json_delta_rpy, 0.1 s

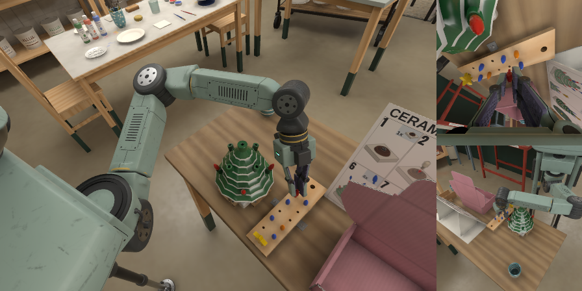R 533 -298 94, -29 -29 -91, 74 -67 -2, 11. Base. Camera 217 -320 650, 49 40 -78, 51 -85 -11

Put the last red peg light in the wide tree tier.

{"arm": {"position": {"x": 16.7, "y": 11.8, "z": 3.5}, "rotation": {"roll": -0.6, "pitch": 0.9, "yaw": -0.4}, "grip": 0.07}}
